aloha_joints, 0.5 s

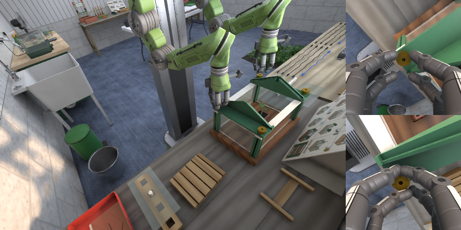R joints -8 -16 34 97 114 154 148, 414 -153 203, 1 0 -100, 90 -44 1, 0, tips 19 -8 147, 18 2 144, -18 15 149, -18 6 140. L joints -8 -23 52 87 68 -156 -144, 418 150 231, 0 0 -100, 77 -63 0, 15, tips 18 15 147, 18 -16 147, -18 -16 147, -18 16 147. Torso joints 839. Base. Camera 751 -569 661, -64 36 -68, 61 77 -17
[-0.139, -0.397, 0.903, 1.523, 1.179, -2.731, -2.510, 0.12, 0.018, 0.015, 0.147, 0.018, -0.016, 0.147, -0.018, -0.016, 0.147, -0.018, 0.016, 0.147, -0.139, -0.273, 0.594, 1.699, 1.991, 2.695, 2.589, 0.00, 0.019, -0.008, 0.147, 0.018, 0.002, 0.144, -0.018, 0.015, 0.149, -0.018, 0.006, 0.140, 0.839, 0.000, 0.000, 0.000]

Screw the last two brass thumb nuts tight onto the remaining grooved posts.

[-0.048, -0.382, 0.978, 1.400, 1.108, -2.649, -2.187, 0.24, 0.018, 0.023, 0.147, 0.018, -0.023, 0.147, -0.018, -0.023, 0.147, -0.018, 0.023, 0.147, -0.142, -0.289, 0.620, 1.693, 1.972, 2.722, 2.566, 0.12, 0.019, -0.016, 0.146, 0.018, 0.015, 0.146, -0.018, 0.016, 0.146, -0.018, -0.016, 0.148, 0.839, 0.000, 0.000, 0.000]
